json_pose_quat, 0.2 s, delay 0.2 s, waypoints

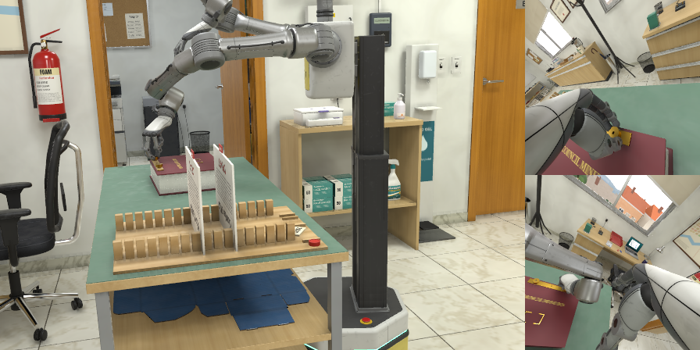R 557 75 1283, 0 0 -100, 100 0 0, 104, tips 9 -10 133, 25 112 135, 7 113 135, -11 113 131. L 707 208 947, 0 1 -100, -46 -89 -1, 17, tips 16 -34 133, 25 -66 135, 7 -68 135, -11 -44 64. Base. Camera 211 2231 1333, 5 -97 -23, -100 -4 -3
{"right": {"position": [0.557, 0.075, 1.283], "rotation": [0.001, -0.707, -0.707, 0.001], "gripper": 0.104, "thumb": [0.009, -0.010, 0.133], "index": [0.025, 0.112, 0.135], "middle": [0.007, 0.113, 0.135], "ring": [-0.011, 0.113, 0.131]}, "left": {"position": [0.707, 0.208, 0.947], "rotation": [0.003, -0.972, 0.234, 0.000], "gripper": 0.017, "thumb": [0.016, -0.034, 0.133], "index": [0.025, -0.066, 0.135], "middle": [0.007, -0.068, 0.135], "ring": [-0.011, -0.044, 0.064]}, "base": [0.000, 0.000, 0.000]}

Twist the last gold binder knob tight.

{"right": {"position": [0.557, 0.076, 1.283], "rotation": [0.000, -0.707, -0.707, 0.001]}, "left": {"position": [0.706, 0.208, 0.948], "rotation": [-0.003, -0.762, 0.648, 0.000], "gripper": 0.002, "thumb": [0.016, -0.043, 0.132], "index": [0.025, -0.064, 0.134], "middle": [0.007, -0.064, 0.133], "ring": [-0.011, -0.045, 0.061]}}
